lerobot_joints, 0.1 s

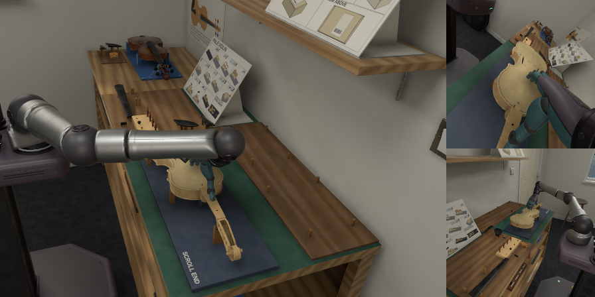R joints 68 81 90 44 -46 109 -104, 498 -335 110, 0 4 -100, 0 100 4, 96, tips 15 -36 106, 21 129 107, 4 130 108, -13 131 104, -31 125 83. Torso joints 626. Base. Camera 169 -1175 775, 36 78 -52, 92 -37 8
{"j1.pos": 67.6, "j2.pos": 81.4, "j3.pos": 90.4, "j4.pos": 44.1, "j5.pos": -46.0, "j6.pos": 109.5, "j7.pos": -104.1, "grip.pos": 100, "thumb_x.pos": 15.4, "thumb_y.pos": -36.1, "thumb_z.pos": 106.3, "index_x.pos": 20.9, "index_y.pos": 129.4, "index_z.pos": 106.8, "middle_x.pos": 3.6, "middle_y.pos": 130.2, "middle_z.pos": 108.0, "ring_x.pos": -12.6, "ring_y.pos": 130.8, "ring_z.pos": 104.3, "little_x.pos": -30.8, "little_y.pos": 125.1, "little_z.pos": 83.2, "t1.pos": 625.9, "forward.pos": 0.0, "left.pos": 0.0, "turn_left.pos": 0.0}

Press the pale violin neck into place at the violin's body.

{"j1.pos": 67.6, "j2.pos": 81.5, "j3.pos": 90.3, "j4.pos": 44.5, "j5.pos": -46.2, "j6.pos": 109.2, "j7.pos": -104.1, "grip.pos": 100, "thumb_x.pos": 15.3, "thumb_y.pos": -36.3, "thumb_z.pos": 106.2, "index_x.pos": 20.9, "index_y.pos": 129.4, "index_z.pos": 106.7, "middle_x.pos": 3.5, "middle_y.pos": 130.3, "middle_z.pos": 108.0, "ring_x.pos": -12.5, "ring_y.pos": 131.0, "ring_z.pos": 104.1, "little_x.pos": -31.0, "little_y.pos": 125.4, "little_z.pos": 82.9, "t1.pos": 625.9, "forward.pos": 0.0, "left.pos": -0.1, "turn_left.pos": 0.0}
